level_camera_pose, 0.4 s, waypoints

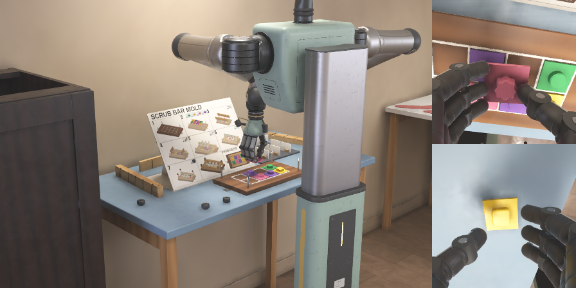R 484 732 2430, -1 100 1, 84 1 -54, 35, tips 0 -27 145, 23 26 146, 0 26 146, -23 26 146. L 146 710 2241, 0 100 0, 69 0 73, 29, tips 0 23 145, 23 -24 146, 0 -24 146, -23 -23 147. Base. Camera 1638, 0 28 96, 100 1 0
R621683857499600501584501446035t500500500i500500500m500500500r500500500 L537677810500600500569500573029t500500500i500500500m500500500r500500500 B500500500

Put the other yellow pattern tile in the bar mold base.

Rm500501500 L542685813500600500574500567014t500470485i500516495m500516495r500518494
